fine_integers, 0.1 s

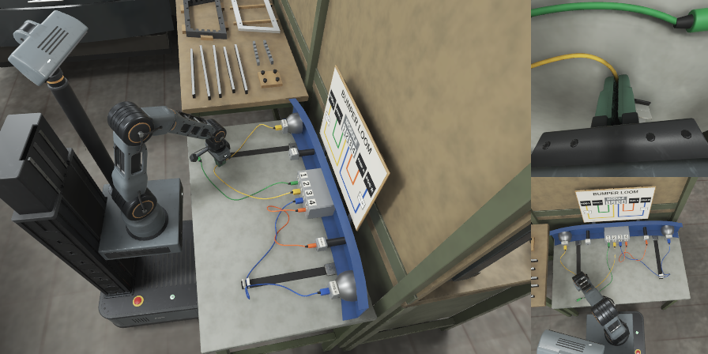R 355 210 13, 5 3 -100, -54 84 0, 3. Base. Camera 401 -647 1092, 10 57 -81, 99 -13 3
35489,21040,1318,-8636,29566,274,346,0,0,0

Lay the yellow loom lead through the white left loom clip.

35486,21047,2409,-8603,29553,291,417,-1,0,1
